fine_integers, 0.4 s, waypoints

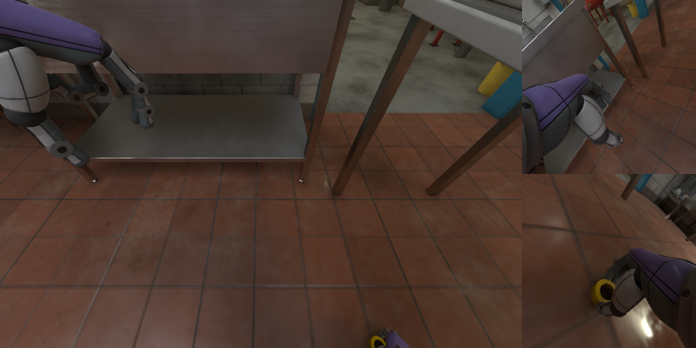R 279 -385 23, 0 0 -100, 67 -74 0, 43, tips 15 18 124, 24 75 125, 6 76 125, -10 40 63. L 461 165 745, 0 1 -100, -87 50 0, 60, tips 16 -9 124, 24 -84 126, 6 -84 125, -10 -40 66. Base. Head 0 50. Camera 283 0 887, 64 0 -77, 0 -100 0
27891,-38471,2339,29292,11307,30,4298,1531,1778,12411,2402,7535,12525,635,7617,12477,-971,4029,6318,46077,16482,74473,-15711,27192,95,6006,1563,-890,12444,2369,-8365,12566,625,-8428,12545,-985,-3980,6587,0,0,0,5,8740

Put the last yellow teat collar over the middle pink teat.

27935,-38434,5668,29293,11308,34,2775,1624,3853,12017,2290,6450,12340,642,6526,12215,-970,4032,5910,46079,16483,74474,-15717,27201,104,5993,1591,-908,12444,2368,-8298,12566,629,-8446,12548,-983,-3983,6569,0,10,0,-3,8743
